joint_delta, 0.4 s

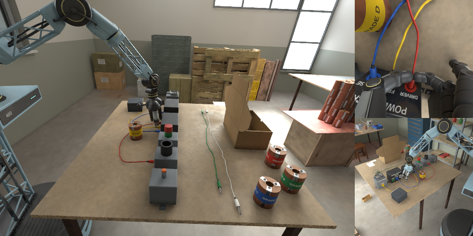R joints -2 54 15 89 -33 37 -49, 815 117 816, 10 -11 -99, 9 99 -11, 0, tips 0 -14 158, 30 95 176, 0 8 158, -30 99 175. Torso joints 523. Base. Camera 698 -835 1360, 23 86 -46, 97 -24 4

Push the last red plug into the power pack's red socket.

R500499502503499501496526t500488501i500526484m500517502r500525483 B499500501
